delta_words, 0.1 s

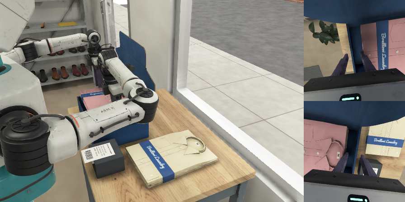R -140 571 885, 8 100 2, 42 -1 -91, 50. L -279 574 1188, 1 100 0, 42 -1 -91, 50. Base. Camera 1513, 0 49 87, 100 0 0

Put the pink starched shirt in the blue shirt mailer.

R left 1 away 2 tipaway 1 open 1 L right 2 up 2 away 2 cw 1 close 1 B500500500
